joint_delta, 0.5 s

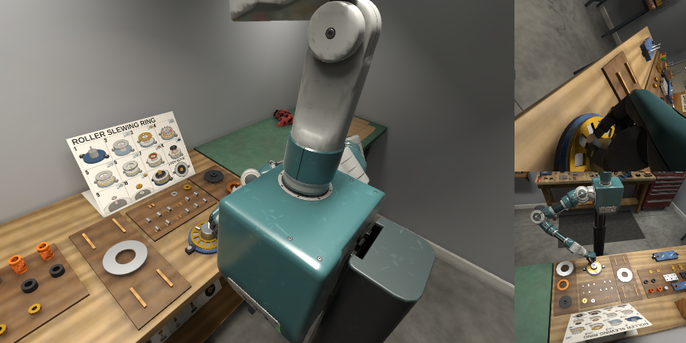R joints 38 70 -73 118 92 -39 -80, 369 -146 49, 30 8 -95, -25 97 1, 2, tips 15 34 124, 16 59 126, 7 44 68, -10 41 60, -22 40 54. Torso joints 819. Base. Camera -78 294 757, 49 -66 -57, -75 -65 11

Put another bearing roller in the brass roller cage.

R490500496499483519502498t501504499i501496499m500500500r500500500l500499501 B500500500
